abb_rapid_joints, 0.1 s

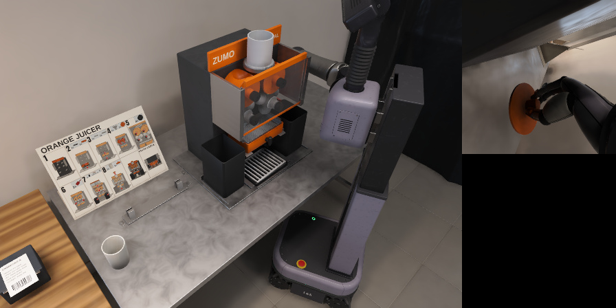R joints 94 34 30 48 30 -42 -130, 650 -244 788, 39 6 -92, 36 91 21, 14, tips 13 24 104, 20 51 105, 4 52 105, -9 36 47. Torso joints 726. Base. Camera 66 1075 1775, 28 -68 -68, -93 -37 0
MoveAbsJ [94.0,34.3,30.0,47.8,30.1,-42.3,-129.8], vmax, fine, tool0;
g_MoveTo 14.2;
Set_thumb [12.8,24.4,104.1];
Set_index [19.7,50.7,105.3];
Set_middle [4.4,51.6,104.8];
Set_ring [-8.6,35.9,47.4];
Set_torso [725.5];
Set_base [0.0,0.0,0.0];

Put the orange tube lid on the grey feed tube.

MoveAbsJ [95.7,38.2,31.6,52.7,31.8,-37.6,-131.8], vmax, fine, tool0;
g_MoveTo 0.4;
Set_thumb [14.7,44.0,97.2];
Set_index [17.8,39.6,101.2];
Set_middle [4.4,42.9,100.9];
Set_ring [-8.5,35.2,47.5];
Set_base [0.2,0.0,0.0];
